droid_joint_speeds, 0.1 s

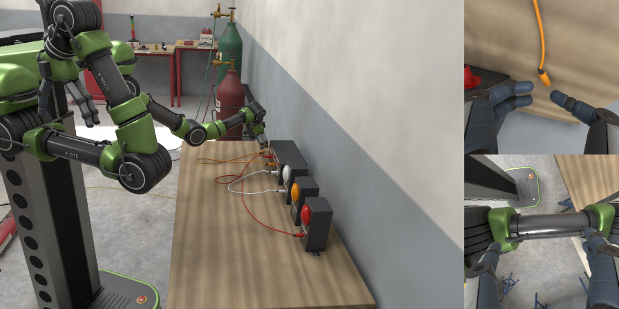R joints 2 80 129 1 110 -1, 252 -227 1309, 0 0 -100, 100 0 0, 126, tips 0 -75 146, 12 74 147, -12 74 147. L joints 51 46 60 -28 -79 -102, 518 790 841, 31 8 -95, -53 84 -10, 23, tips 0 21 129, 12 -20 131, -12 -20 131. Torso joints 501. Base. Camera 867 -851 1614, -27 85 -44, 95 32 5

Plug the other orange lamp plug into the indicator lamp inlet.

[0.00, 0.00, 0.00, 0.00, 0.00, 0.00, 0.00, 0.000, 0.000, 0.000, 0.000, 0.000, 0.000, 0.000, 0.000, 0.000, -0.12, 0.13, -0.36, -0.39, -0.37, 1.05, 0.82, 0.000, 0.000, 0.000, 0.000, 0.000, 0.000, 0.000, 0.000, 0.000, 0.000, 0.000, 0.000, 0.00]
